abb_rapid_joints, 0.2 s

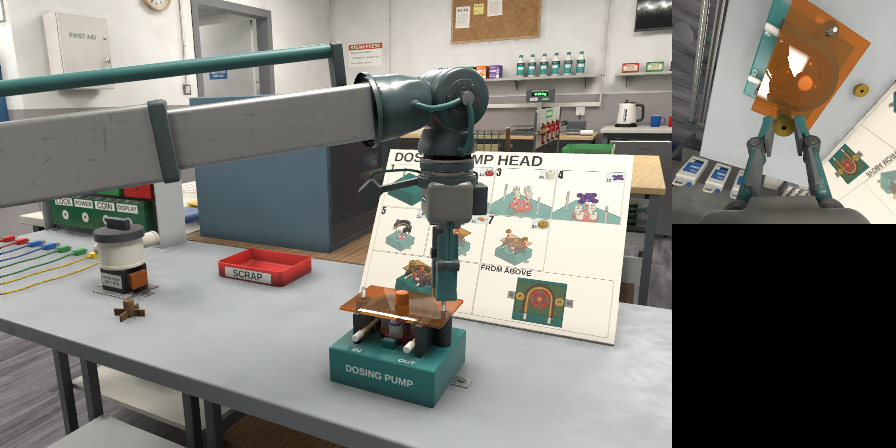R joints -49 96 191 193 0 -96 -162, 601 632 1012, 0 0 -100, -52 85 0, 25. Torso joints 662. Base. Camera 838 27 1241, -54 81 -23, 84 54 -3
MoveAbsJ [-48.9,96.0,191.0,193.0,0.2,-96.2,-162.4], vmax, fine, tool0;
g_MoveTo 25.0;
Set_torso [661.8];
Set_base [0.0,0.0,0.0];

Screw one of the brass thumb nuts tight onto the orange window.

MoveAbsJ [-48.9,95.5,190.5,192.6,0.2,-95.7,-162.4], vmax, fine, tool0;
g_MoveTo 0.6;
Set_base [-0.1,0.0,0.0];
